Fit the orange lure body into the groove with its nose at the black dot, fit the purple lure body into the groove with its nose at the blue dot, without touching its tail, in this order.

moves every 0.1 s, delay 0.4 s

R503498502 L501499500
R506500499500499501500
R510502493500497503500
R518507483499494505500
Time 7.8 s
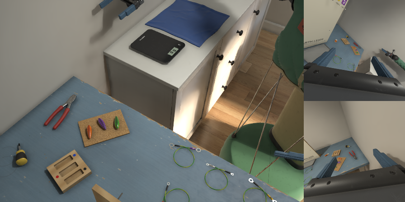C550 R460662496430522432431506572110e574642634 L567655321408519534523456587110e723714298

R526511472499491508500
R530516463499489510500
R529517458499487510460
R526518458500487508460e484536484
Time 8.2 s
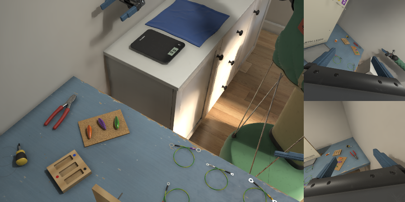C550 R463663492432520429428504569110e574647634 L567655321408519534523456587110e723714298

R522517460500487507460
R519517463500488506465
R513513471500490504500
R509512476501492502500
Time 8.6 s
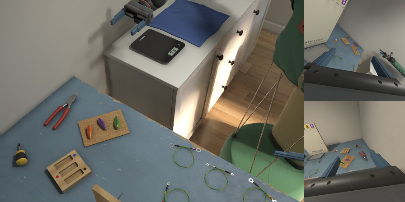C550 R474671476444511418417494556070e570666629 L567655321408519534523456587110e723714298

R507510479501493502500
R507510479501493502500
R506510481501493501500
R503508483502494501500
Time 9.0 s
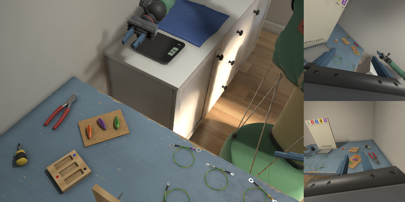C550 R479678461457508410410488542035e562669623 L567655321408519534523456587110e723714298

R502508485502495500500
R502508485502495500500
R502507485501495500500
R501507485501495500500
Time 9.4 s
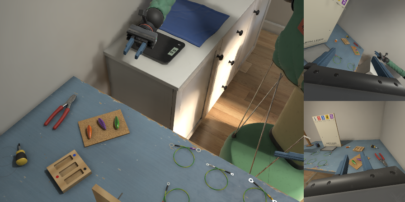C550 R480682453465509407407485534035e553665618 L567656321408519534523456587110e723714298

R501508485502495500500
R499508483503495500500e477487481
R497510482503495499500
R496511480504494499500
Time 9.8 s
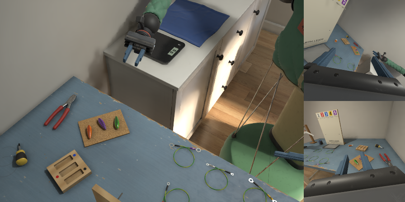C550 R480686447472511405405485527035e546659614 L567656321408519534523456587110e723714298

R495510481504494499500
R494511479505494499500e472482471
R489515476506493498500e469480466
R485517473508492497500e466476460
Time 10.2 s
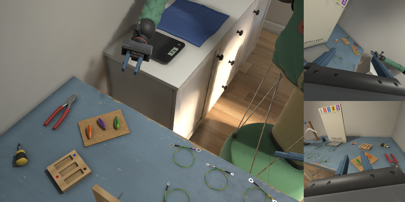C550 R479690440478515404403485520035e537653607 L567656321408519534523456587110e723714298

R480519469510492497500e462470450
R475522468512492496500
R470523467514492496500 L502499500
R466522470516492496500
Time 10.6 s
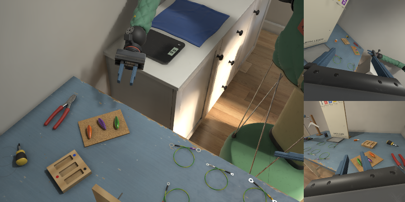C550 R474696430489523403401487508035e525644594 L567655321408519534523456587110e723714298

R464521473516493497500
R463519475516494497500
R467516480515496497500
R472512484513497498500
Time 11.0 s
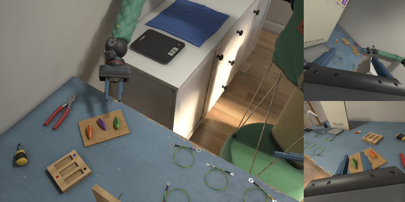C550 R461706417502541409400492494035e510628569 L567656321408519534523456587110e723714298

R479509490510498499500e491498458
R487506495506499500500e494506474 L501498503
R493502498e496507484
Re497505489
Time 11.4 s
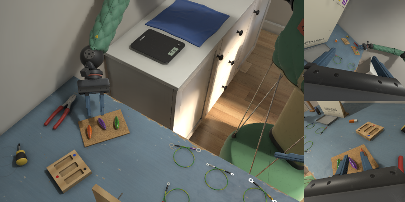C550 R447714407511558420401499486035e502616543 L567656320408519534523456587110e723714298

R500499501
hold
hold
R501499501 L501498501
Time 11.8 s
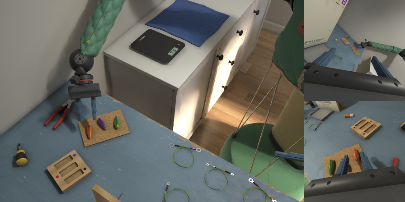C550 R443716406512563423401500485035e501617537 L567656321408519534523456587110e723714298

hold
R502498503 L501498501
hold
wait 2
R500501498500499500500e497511492
